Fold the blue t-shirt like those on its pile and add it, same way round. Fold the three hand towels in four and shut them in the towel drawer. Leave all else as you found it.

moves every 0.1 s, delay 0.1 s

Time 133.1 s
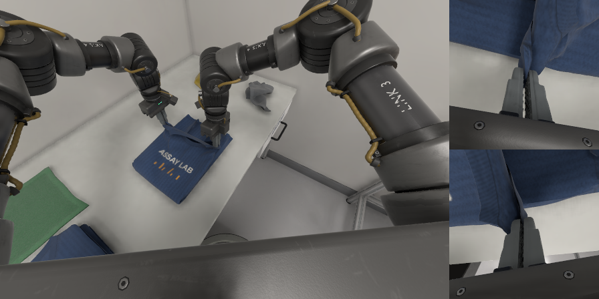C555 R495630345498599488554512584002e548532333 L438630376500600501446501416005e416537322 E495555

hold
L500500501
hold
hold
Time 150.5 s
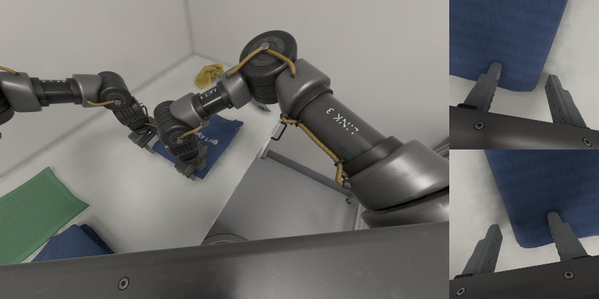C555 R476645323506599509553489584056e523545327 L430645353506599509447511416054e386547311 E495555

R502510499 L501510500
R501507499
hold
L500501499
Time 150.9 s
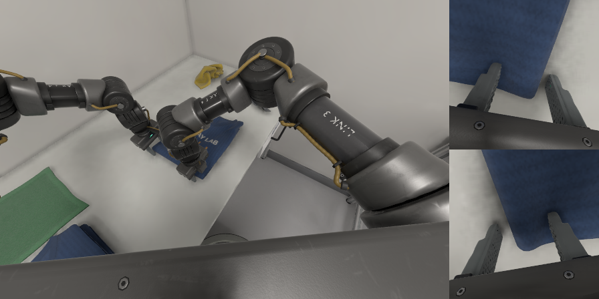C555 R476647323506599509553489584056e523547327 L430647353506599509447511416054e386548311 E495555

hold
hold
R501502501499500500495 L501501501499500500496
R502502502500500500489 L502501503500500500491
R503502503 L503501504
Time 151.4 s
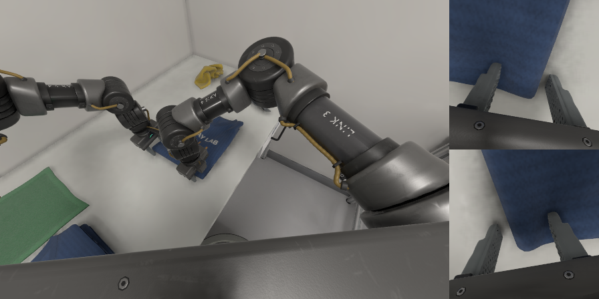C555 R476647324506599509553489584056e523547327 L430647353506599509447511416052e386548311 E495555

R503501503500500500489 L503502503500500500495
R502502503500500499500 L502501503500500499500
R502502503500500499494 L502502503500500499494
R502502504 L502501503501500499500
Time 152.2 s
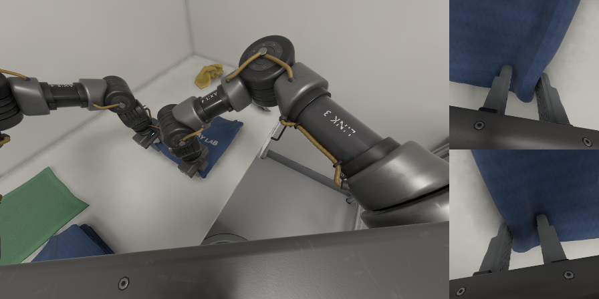C555 R478647326507599512553486583025e524546327 L432647356507599512447514416026e387549312 E495555

R502502503500500499494 L502502503501500499493
R502502503
R502502502501500499493 L501502502501500500494
R502502503 L501501503
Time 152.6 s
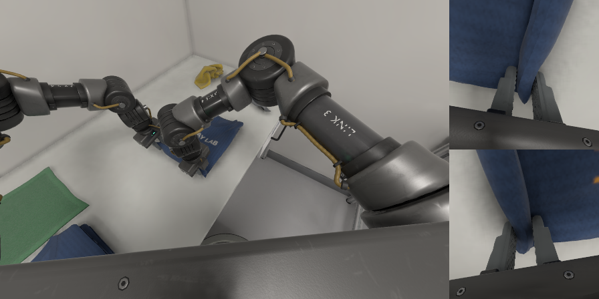C555 R478647327508599512553485583016e523546327 L432647357508599513447515417016e386549312 E495555

R502503503501500500492 L501502503500500500492
hold
R502503502 L501503501
hold
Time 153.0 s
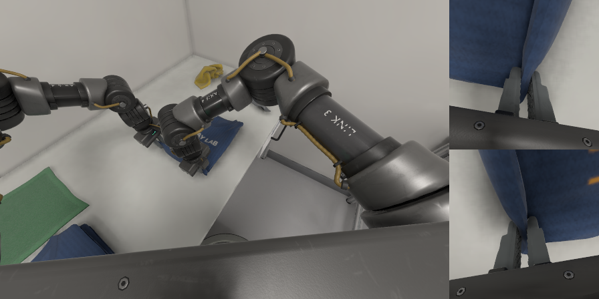C555 R479647328508599514553484583009e523546327 L433646357508599513447516417010e387549312 E495555

R501502502499500500495 L501502501500500500495
R501502502499500500495
L500502501
R501502501500500499500
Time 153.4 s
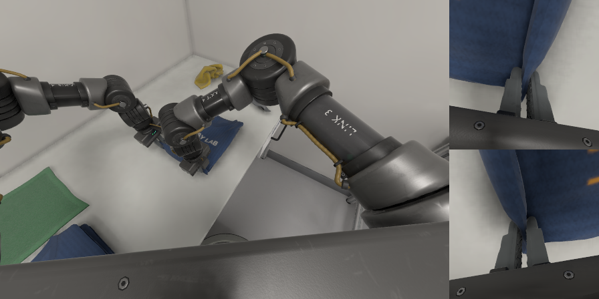C555 R479646328508599513553485583007e524545327 L433646357508599514447516417008e387549312 E495555

hold
hold
R501503501500500500500
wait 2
R501502501
hold
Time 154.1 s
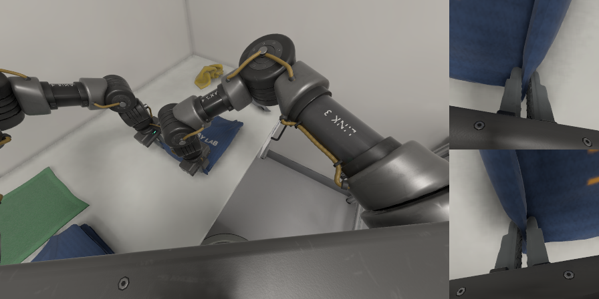C555 R479646328508599513553484583007e524545327 L433646358508599514447516417008e387549312 E495555

hold
R501498501 L500498501
R501493501 L500493501
R501487501 L500487501
R502483501501500499500 L500483501
R502479501 L501479501501500499500e499483498
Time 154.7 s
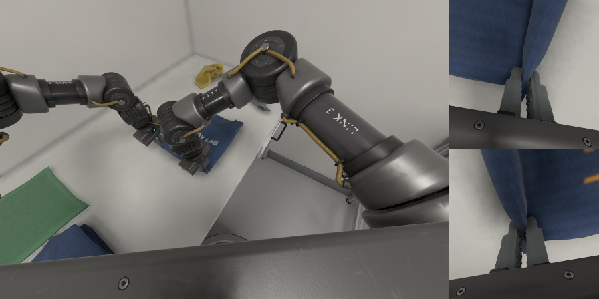C555 R479644328508599513553484583007e524544327 L433644357508599513447516417008e387547311 E495555

R501477501 L501477502e497484497
R502475502501500499500 L501475502e498483497
R502473503 L502473503501500500500e498484497
R502471504501500499500 L502471504e500480497
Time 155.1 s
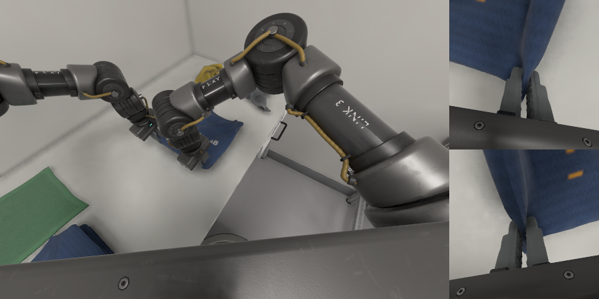C555 R480636328509599515553483583007e525537327 L433636358509599514447517417008e386542311 E495555

R503468504e505472496 L502468504501500499500
R503465504501500499500e504463492 L503465505
R504462505e504459490 L503462505501500499500
R504460505501500499500e506463490 L503459506
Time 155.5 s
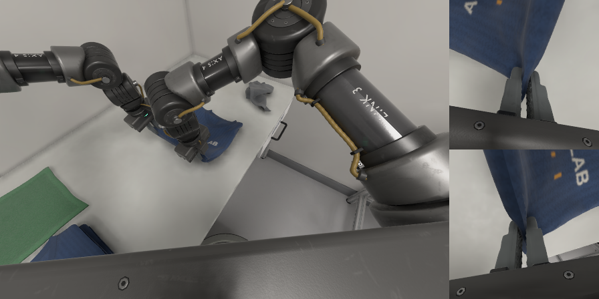C555 R481622330510598516553481583007e527523324 L434622360510598515447519417008e386532309 E495555

R504458505e510468492 L504458506501500499500
R505456506501500499500e509466489 L504455507
R504456507e507461484 L504456507501500500500
R503469504e504470486 L502469505501500500500
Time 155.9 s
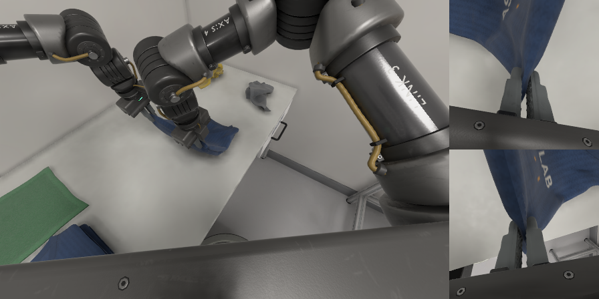C555 R482606332511598517552480583007e530510320 L435606362511598517448520417008e387522307 E495555

Re501485492 L501486502
R501498500 L500498500
hold
hold
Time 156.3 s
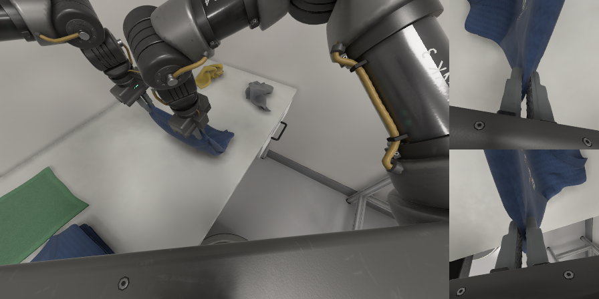C555 R483601333511598517552479583007e531506318 L436601363511598517448521417008e388520307 E495555

hold
hold
hold
R501500500
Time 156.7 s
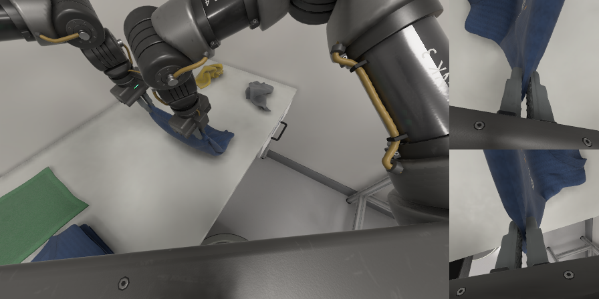C555 R483601333511598517552479583007e531506318 L436600363511598517448521417008e388520307 E495555

hold
hold
hold
hold
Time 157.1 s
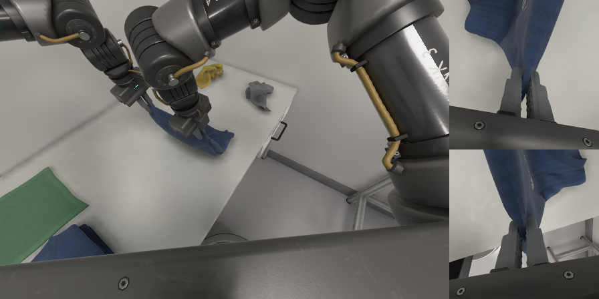C555 R483601333511598517552480583007e531506318 L436601363511598517448521417008e388520307 E495555

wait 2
R500498499 L500498500
R500494499e499494499 L500494500e500496500
R500489499e499488499 L500489500e500490500
R500483500e500482500 L500483500e499483500
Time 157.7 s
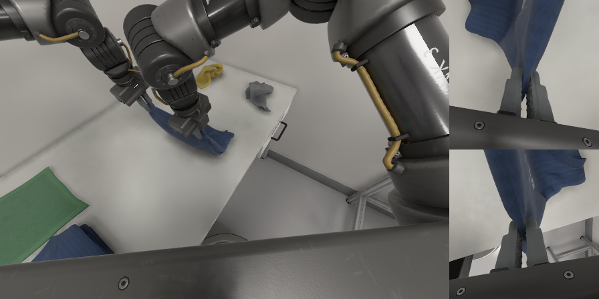C555 R483600333511598517552479583007e531505318 L436600363511598517448521417008e388520307 E495555

R501478500e500478500 L500478500e500478500
R501472500e501474499 L500472500e500475499
R501470499e501473499 L500470500e500474499
R500471499e501474499 L500471499e500474499
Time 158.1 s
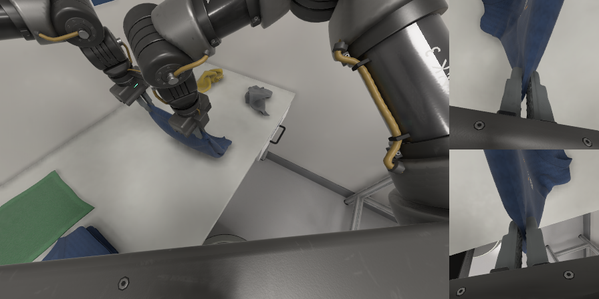C555 R483599333511598517552479583007e531505317 L436599363511598517448521417008e388520306 E495555

R500476499e500476500 L500475499e500476500
R500477500e499477500 L500477500e500476500
R501477500e499476500 L500477500e500476500
R500475500e500475500 L500475500e500475500
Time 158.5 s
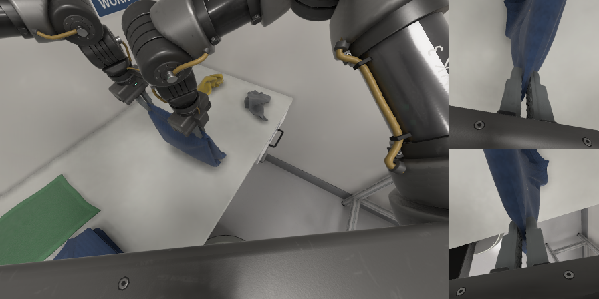C555 R483599333511598517552479583007e531506317 L436599363511598517448521417008e388521306 E495555

R501475500e500475500 L500474500e500475500
R500474499e500475500 L500474500e500475500
R501474499e500475499 L500474500e500475500
R500475500e500475499 L500476500e500476500
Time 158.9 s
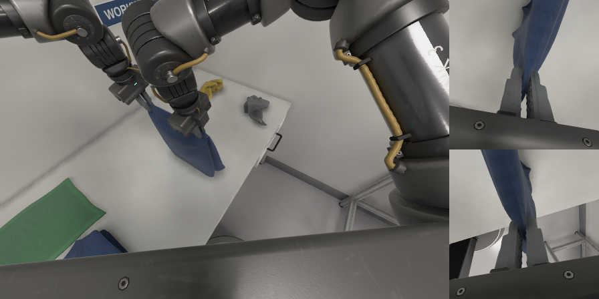C555 R483599333511598517552480583007e531505317 L436599363511598517448521417008e388520306 E495555

R501478500e500477500 L501477500e500477500
R500478500e499478500 L501478500e500477500
R500477499e500477500 L500476500e500477500
R500476499e500477500 L500477500e499477500
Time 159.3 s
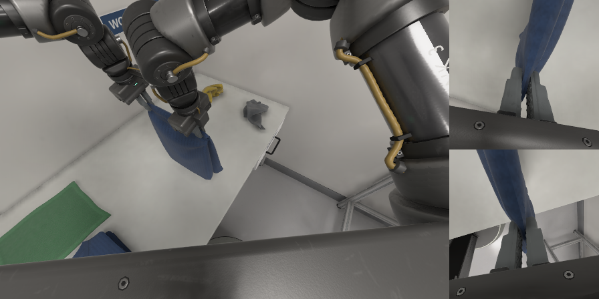C555 R483599333511598517552480583007e531505317 L436599363511598517448521417008e388520306 E495555

R501476499e500476500 L500476499e499477500
R501476500e500476500 L500476499e500476500
R501477500e500476500 L500476500e500476500
R500476500e500476500 L500476500e500476500
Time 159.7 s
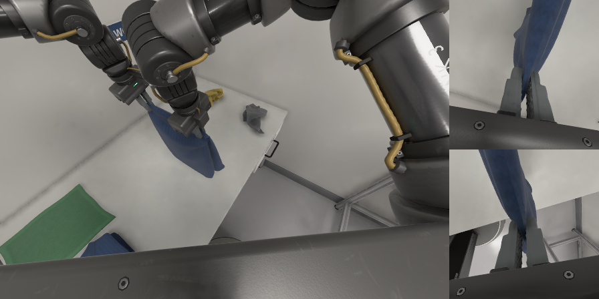C555 R483599333511598517552479583007e531505317 L436599363511598517448521417008e388520306 E495555

R500478500e499477501 L500478500e500477500
R500482500e498480502 L500482500e499479501
R500488499e499486501 L500487500e499485501
R500493499
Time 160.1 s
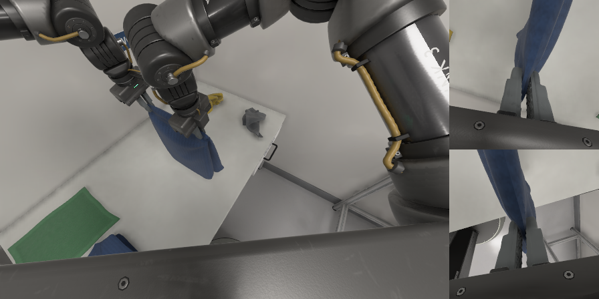C555 R483601333511598517552479583007e531506318 L436600363511598517448521417008e388521307 E495555

hold
hold
hold
hold
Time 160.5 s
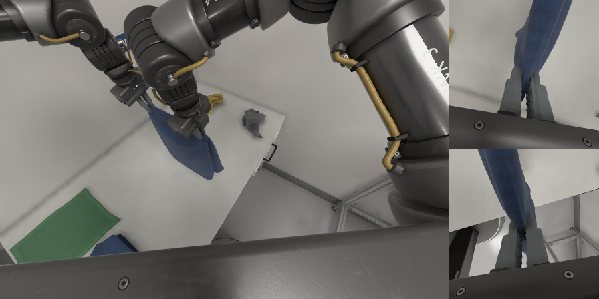C555 R483601333511598517552480583007e531506318 L436601363511598517448521417008e388521307 E495555

hold
hold
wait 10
B499500504
B497500512
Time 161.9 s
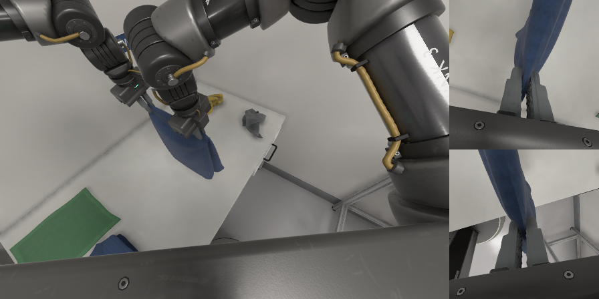C555 R483600333511598517552480583007e531505318 L436600363511598517448521417008e388521306 E495555

B494500523
L498499498 B491500533
B488500543
R498499498 L497499497 B486499552
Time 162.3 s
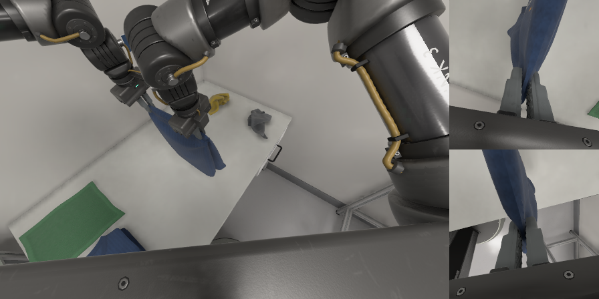C555 R483601333511598517552480583007e529505317 L436601363511598517448520417008e386521303 E495555

B484499561
B482499568
R500499499 L499499499 B480499573
R500499498 B479498578
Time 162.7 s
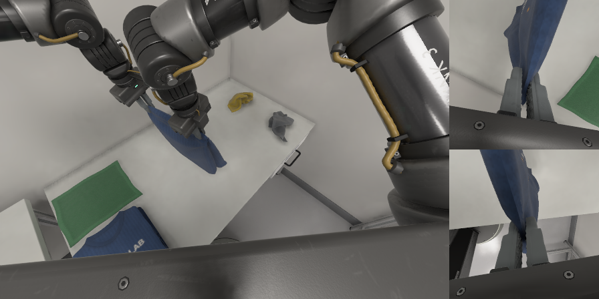C555 R483601333511598517553480583007e528506317 L436601363511598517448521417008e385521302 E495555

R500499498 B478498583
B477498584
B477498584
B477498584
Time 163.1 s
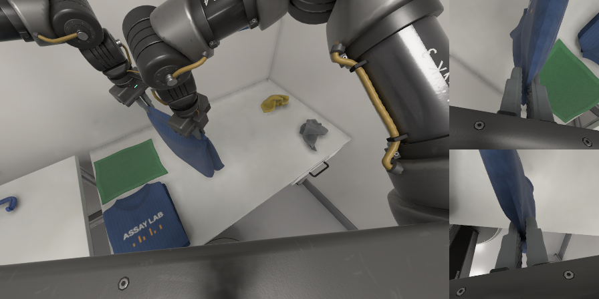C555 R483601333511598517553479583007e531506317 L435601363511598517448521417008e388521306 E495555

B477498583
B478498580
B480499574
B481499569
